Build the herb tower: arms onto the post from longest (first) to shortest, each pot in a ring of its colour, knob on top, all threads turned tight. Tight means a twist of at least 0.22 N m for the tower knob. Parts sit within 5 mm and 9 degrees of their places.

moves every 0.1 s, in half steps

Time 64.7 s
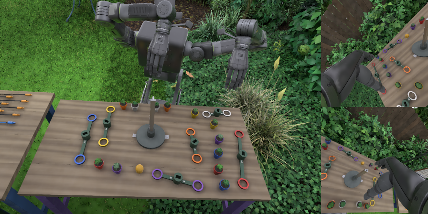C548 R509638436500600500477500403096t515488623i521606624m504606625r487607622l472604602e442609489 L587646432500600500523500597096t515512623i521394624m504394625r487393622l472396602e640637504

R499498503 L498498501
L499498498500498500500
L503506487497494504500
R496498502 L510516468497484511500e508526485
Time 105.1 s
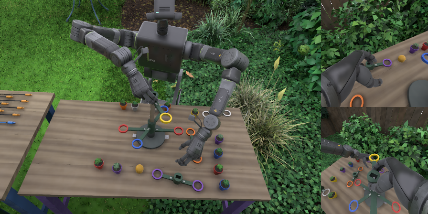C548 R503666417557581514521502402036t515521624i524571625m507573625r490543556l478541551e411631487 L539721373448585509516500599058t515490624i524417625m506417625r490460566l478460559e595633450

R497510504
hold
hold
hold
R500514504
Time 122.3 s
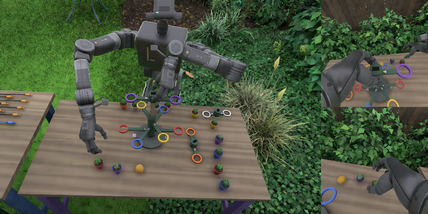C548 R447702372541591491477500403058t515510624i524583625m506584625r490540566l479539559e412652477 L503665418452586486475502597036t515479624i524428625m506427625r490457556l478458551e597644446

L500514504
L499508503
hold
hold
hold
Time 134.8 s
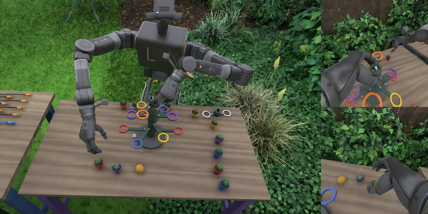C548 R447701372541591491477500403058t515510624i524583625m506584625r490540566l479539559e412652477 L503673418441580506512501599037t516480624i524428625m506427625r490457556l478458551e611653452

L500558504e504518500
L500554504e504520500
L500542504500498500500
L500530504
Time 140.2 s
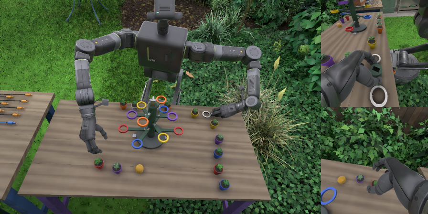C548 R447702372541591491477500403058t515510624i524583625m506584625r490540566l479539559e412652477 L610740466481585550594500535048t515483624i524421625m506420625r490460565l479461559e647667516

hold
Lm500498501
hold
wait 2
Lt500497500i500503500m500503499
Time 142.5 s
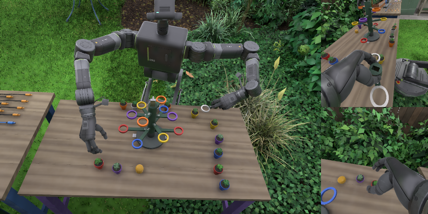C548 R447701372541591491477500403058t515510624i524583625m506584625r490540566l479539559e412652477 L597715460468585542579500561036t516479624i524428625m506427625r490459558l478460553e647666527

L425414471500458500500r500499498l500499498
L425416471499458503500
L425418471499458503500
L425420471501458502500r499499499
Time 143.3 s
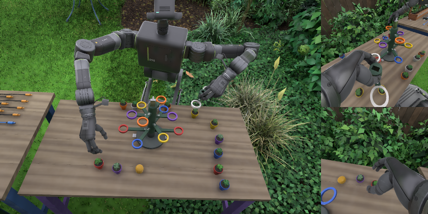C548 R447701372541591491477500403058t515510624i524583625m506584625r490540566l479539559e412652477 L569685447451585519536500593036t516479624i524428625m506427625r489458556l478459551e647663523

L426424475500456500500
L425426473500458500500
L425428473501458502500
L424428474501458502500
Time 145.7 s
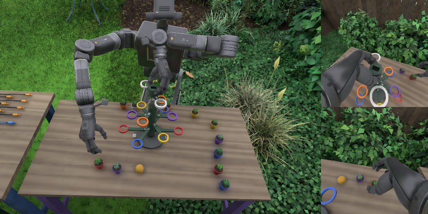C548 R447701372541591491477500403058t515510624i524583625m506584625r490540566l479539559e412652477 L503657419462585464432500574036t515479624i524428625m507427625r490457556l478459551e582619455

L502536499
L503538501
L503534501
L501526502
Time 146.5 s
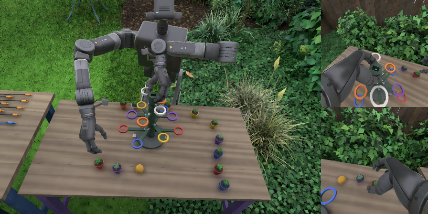C548 R447702372541591491477500403058t515510624i524583625m506584625r490540566l479539559e412652477 L503667418462586466434501575036t515479624i524428625m507427625r490457556l478459551e582623451

hold
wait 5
L501512502502498499500
L501528502505496497500e490506494
L499538503505494497500t503478494i498512497
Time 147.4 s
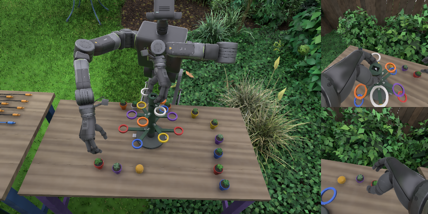C548 R447701372541591491477500403058t515510624i524583625m506584625r490540566l479539559e412652477 L503670418463587466433500574036t515479624i524428625m507427625r490457556l478459551e581624451

L499530503
L500518504500496500500
hold
hold
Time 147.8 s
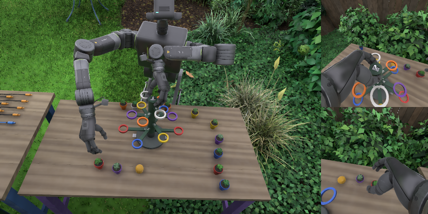C548 R447701372541591491477500403058t515510624i524583625m506584625r490540566l479539559e412652477 L503674418465587466431500572036t516479624i524428625m507427625r490457556l478459551e580625450

hold
Lt501483496i498509498m499508498
L501500502t500494499i499503499m500503499
Lt500501500i500499500m500499500
Lt500501500
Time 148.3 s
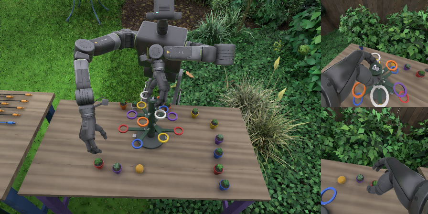C548 R447701372541591491477500403058t515510624i524583625m506584625r490540566l479539559e412652477 L503675418465587466431500572038t516480624i524427625m507426625r490457556l478459551e580625450

Lt500502500i500499500m500499500
Lt500502500i500498500m500498500
Lt500506500i500494500m500494500r500501501l500501501
Lt499509500i500491500m500491500r500500503l501502503
Lt499507500i500493500m500494500r500502506l501502505
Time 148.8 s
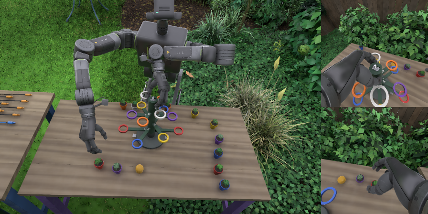C548 R447702372541591491477500403058t515510624i524583625m506584625r490540566l479539559e412652477 L503675418465587466431500572048t516484624i524422625m507421625r490458557l478459552e580625450

Lr500501503
Lr500502504
L506490508t500501500m499499500r500502504l500500502
L518476518
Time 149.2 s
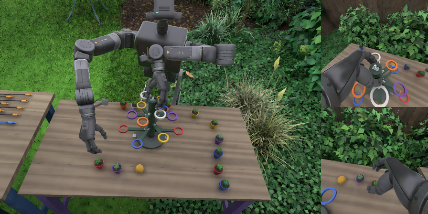C548 R447702372541591491477500403058t515510624i524583625m506584625r490540566l479539559e412652477 L503674418465587466431500572058t515490624i524416625m507416625r490460563l478461557e580625450

L541472522502502499500r500500502l500500502
L567484517503502496500r500499501
L588508495504502495500r500499501l501500502e581518517
L597530470506500495500e591534514
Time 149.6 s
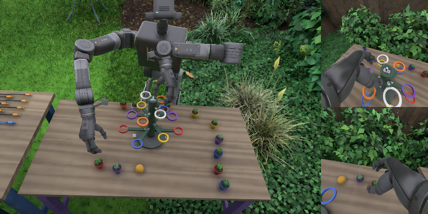C548 R447701372541591491478500403058t515510624i524583625m506584625r490540566l479539559e412652477 L514672421466588468431500573059t515490624i524416625m506416625r490460566l478461559e591625453

L597544452508500494500e588546513
L594552442507502492500e581554512
L591554440505502493500e574552516
L588554439505502493500
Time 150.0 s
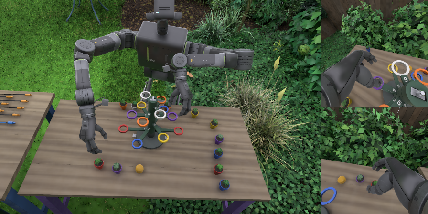C548 R447702372541591491477500403058t515510624i524583625m506584625r490540566l479539559e412652477 L532682411469591473432499574059t515490624i524416625m506416625r490460566l479461560e607635456

L588554439505502493500
L586554435507502492500
L585554434504500491500
L583554435504500491500e535536516
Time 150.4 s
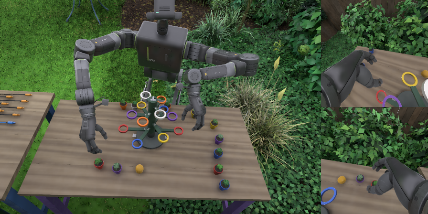C548 R447701372541591491477500403058t515510624i524583625m506584625r490540566l479539559e412652477 L549693398474594477433499574059t515490624i524416625m506416625r490460566l479461560e618645460

L584556436504500491500e527532513
L584556436505502493500e522528511
L584558436505502493500
L583556435505502493500
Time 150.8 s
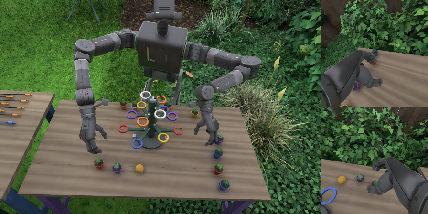C548 R447702372541591491477500403058t515510624i524583625m506584625r490540566l479539559e412652477 L566704386478596481434499575059t515490624i524416625m506416625r490460566l479461560e623650462

L580558436505500493500
L580560436505500493500
L575560441504500494500e495522489
L571558445502502495500e491520487
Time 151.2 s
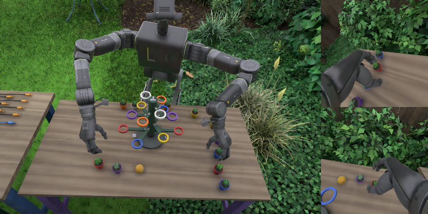C548 R447701372541591491477500403058t515510624i524583625m506584625r490540566l479539559e412652477 L582716374482597486434499575059t515490624i524416625m506416625r490460566l479461560e623656461

L556552455500500496500e488516486
L539544471501500497500
L521528485
L508512494
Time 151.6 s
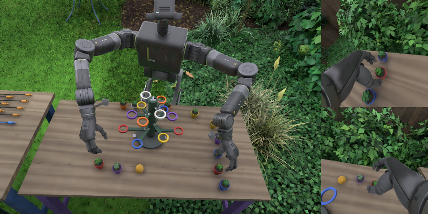C548 R447701372541591491477500403058t515510624i524583625m506584625r490540566l479539559e412652477 L591726367484598487435499576059t515490624i524416625m506416625r490460566l479461560e622659459

hold
hold
hold
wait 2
L496496502
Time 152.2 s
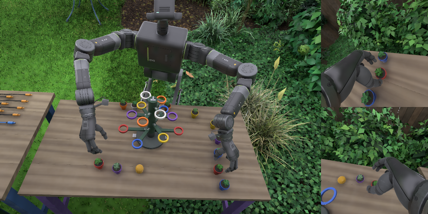C548 R447701372541591491477500403058t515510624i524583625m506584625r490540566l479539559e412652477 L591726366484598487435500576059t515490624i524416625m506416625r490460566l479461560e622659459

hold
L496496502
hold
hold
L498512501t500498500i499501500m500501500
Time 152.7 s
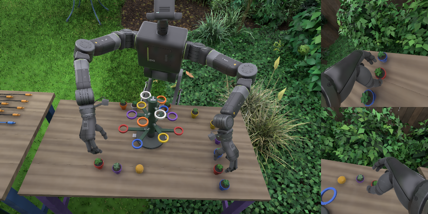C548 R447701372541591491477500403058t515510624i524583625m506584625r490540566l479539559e412652477 L591726366484598487435500576059t515490624i524416625m506416625r490460566l479461560e621659459

L498528501t500493500i499503500m500503500r500500499l500500499
L498544501t500498500i500501500m500501500r500501500l500500501
L498544501t500495500i500503500m500503500r500500499l500500499
L498538501t500502500i501500500m500501500r500500501l500500501
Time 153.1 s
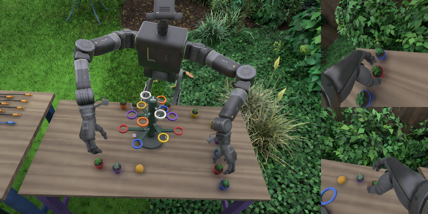C548 R447701372541591491477500403058t515510624i524583625m506584625r490540566l479539559e412652477 L591732366484598487435499576053t515486624i524418625m506417625r490460566l479461560e620662457

L499526503
L497514504i500499500
hold
hold
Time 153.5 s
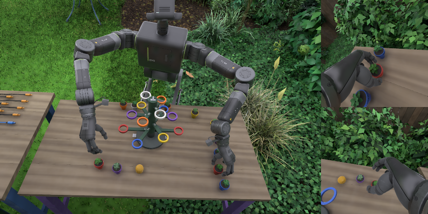C548 R447701372541591491478500403058t515510624i524583625m506584625r490540566l479539559e412652477 L590738366484598487435500576054t515488624i524418625m506419625r490460567l478461560e620663457

hold
Lt500497500i500503500m500503500
L498498501t500495500i500505500m500505500
Lt500495500i500505500
L499498503t500496500i500505500m500505500
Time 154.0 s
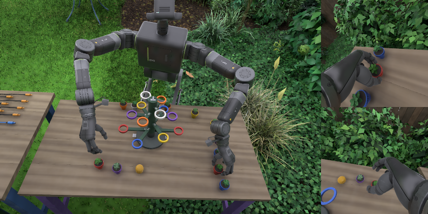C548 R447701372541591491477500403058t515510624i524583625m506584625r490540566l479539559e412652477 L590738366484598487435500576045t515483624i524423626m506423625r490460567l478461560e620664457

Lt500496500i500505500m500505500
Lt500501500i500505500m501502500
Li500502500m501499500
Lt500495499m500502499r500500499l501500499
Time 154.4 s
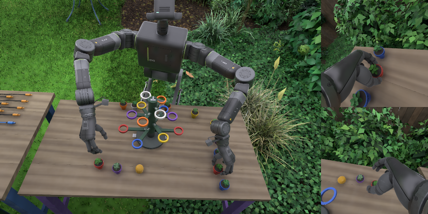C548 R447701372541591491477500403058t515510624i524583625m506584625r490540566l479539559e412652477 L590738366484598487435500576044t515485624i524427626m507425625r490460567l478461560e620664457

Lt501489499i499503499m500505499r500500497l501500497
L498494501t501486498i499505499m500506499
L498476501500502500500t501488499r500500497l501500497e497486499
L496456506500506500500t500488498i500506499m500507498r500500497l501500497
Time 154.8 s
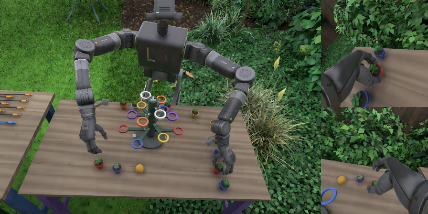C548 R447701372541591491477500403058t515510624i524583625m506584625r490540566l479539559e412652477 L591737366484598487435499576041t515482624i524427625m506425625r490460563l479461557e620663457

L482440527498516501500r500500497
L468440550499526498500r500500497l500500498
L453444567500536500500
L448450574500540500500t501488498i499506499r500499497l500500498
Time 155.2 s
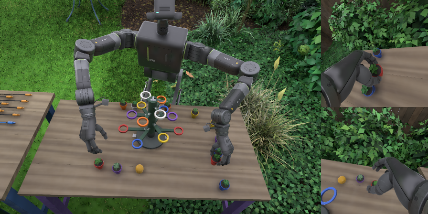C548 R447701372541591491478500403058t515510624i524583625m506584625r490540566l479539559e412652477 L585726373483598489447500585040t515482624i524427625m507426625r490460560l479461554e626659463

L447456577500540500500
L446458575500542500500
L447462572500542500500r500499498l500499499e527496535
L449464571500542500500e524496533
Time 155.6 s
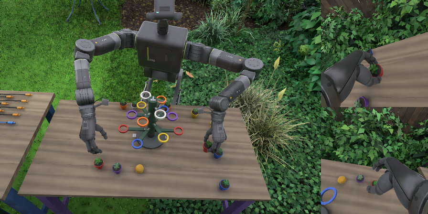C548 R447701372541591491478500403058t515510624i524583625m506584625r490540566l479539559e412652477 L574718389480598494475501597040t515482624i524427625m507426625r490459557l479460552e632659471

L449466571500542500500e520498530
L447468572503540501500r499499499l500499499
L445470571501540502500
L438476572500540500500
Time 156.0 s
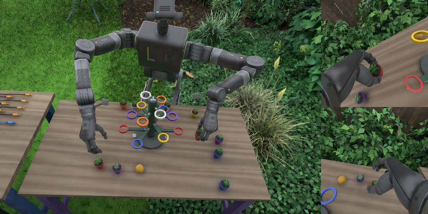C548 R447701372541591491478500403058t515510624i524583625m506584625r490540566l479539559e412652477 L564713403479598500502500600040t515482624i524427625m507426625r490458556l478459551e636659477

L431484572500542500500
L423492569500542500500
L418506560501538502500e484488474
L421522547502530499500e476486463
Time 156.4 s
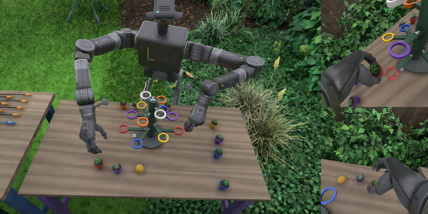C548 R447701372541591491478500403058t515510624i524583625m506584625r490540566l479539559e412652477 L549712415480598505528500596040t515482624i524427625m507426625r490458556l478459551e635659476

L436528529502518499500e470486459
L454528515500508500500
L476514506
L489504505
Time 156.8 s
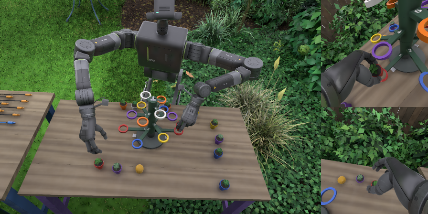C548 R447702372541591491477500403058t515510624i524583625m506584625r490540566l479539559e412652477 L542717417481598507533500594040t515482624i524427625m507426625r490458556l478459551e631657470

hold
L499498503
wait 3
L501498502
hold
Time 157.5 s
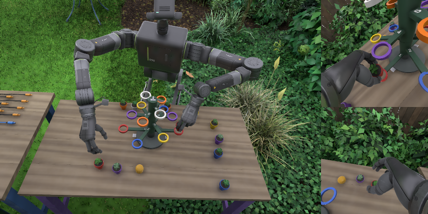C548 R447701372541591491477500403058t515510624i524583625m506584625r490540566l479539559e412652477 L542717417480598507533500594040t515482624i524427625m507426625r490458556l478459551e631657470

hold
hold
L499512503
L497528504502500499500
L497540504
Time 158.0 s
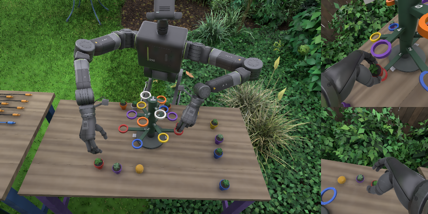C548 R447701372541591491477500403058t515510624i524583625m506584625r490540566l479539559e412652477 L542720418481598507533500594040t515482624i524427625m507426625r490458556l478459551e631658469

L498542501
L498534501
L499524503
L499512503
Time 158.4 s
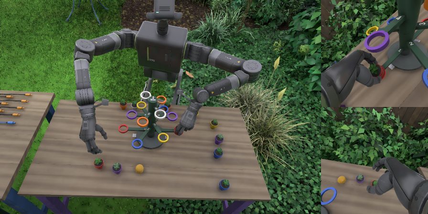C548 R447701372541591491477500403058t515510624i524583625m506584625r490540566l479539559e412652477 L541727417481598508533499594040t515482624i524427625m507426625r490458556l478459551e630660468

hold
hold
hold
L499498503t501494499i499503499m500503499
L499500503t500499500i500501500m500501500
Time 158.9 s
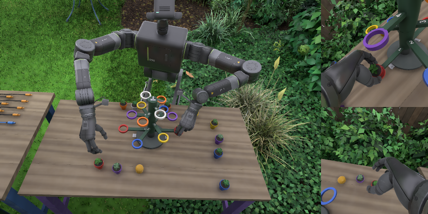C548 R447701372541591491477500403058t515510624i524583625m506584625r490540566l479539559e412652477 L541728418481598508533499594041t515483624i524427625m507426625r490458556l478459551e630661468

Lt500501500i500499500m500499500
Lt500501500i500498500m500498500
Lt500502500i500497500m500497500
Lt500502500i500497500m500497500
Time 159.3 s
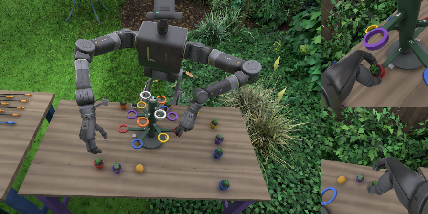C548 R447701372541591491477500403058t515510624i524583625m506584625r490540566l479539559e412652477 L541728418481598508533499594046t515485624i524424625m507423625r490458556l478459551e630661468

Lt500507500i500491500m500492500r500500503l500500502
Lt500506500r500501504l500501503
Lr500502507l501502504
Ll501501505
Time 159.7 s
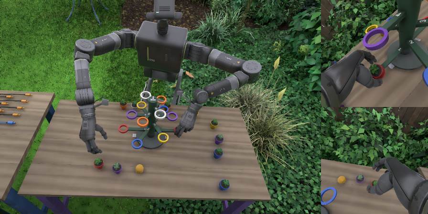C548 R447701372541591491477500403058t515510624i524583625m506584625r490540566l479539559e412652477 L541728418481598508533499594060t515491624i524416625m507416625r490460562l478461555e630661468

L507490501500502500500r500500504
L521480501500504500500r500500502l500500503
L543468500500510500500r500500502
L565460500500518500500
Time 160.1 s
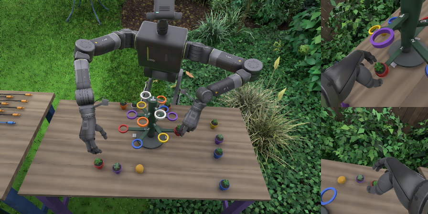C548 R447702372541591491478500403058t515510624i524583625m506584625r490540566l479539559e412652477 L547724417481598509537499593060t515491624i524416625m507416625r490460565l478461559e633661472

L583460504500528500500l501500501
L595462510500534500500
L599470517498538501500
L597480527498540501500
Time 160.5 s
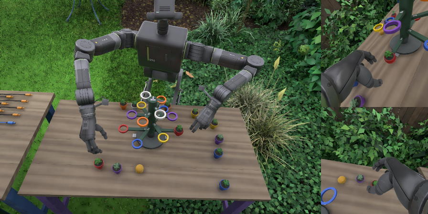C548 R447701372541591491478500403058t515510624i524583625m506584625r490540566l479539559e412652477 L565718419483598512556500583060t515491624i524416625m507416625r490460566l479461559e641665487

L594492539500540500500
L590498548499540498500
L587506554499540498500e513534565
L588512558500540500500e510540562
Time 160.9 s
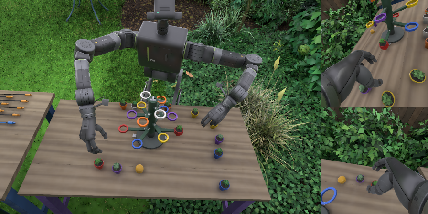C548 R447701372541591491478500403058t515510624i524583625m506584625r490540566l479539559e412652477 L581718427486598515573500568060t515491624i524416625m507416625r490460566l479461559e646672502

L584520558500536500500
L577524553500530500500
L560530546501520497500
L541530531
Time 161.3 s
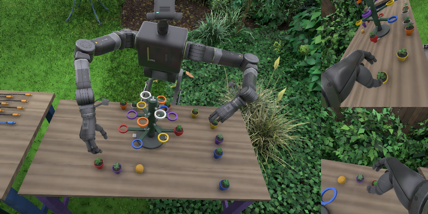C548 R447701372541591491477500403058t515510624i524583625m506584625r490540566l479539559e412652477 L596724438489598517585501552060t515491624i524416625m507416625r490460566l479461559e647678512

L520524517502504499500
L508512507
hold
L498498501499500498500
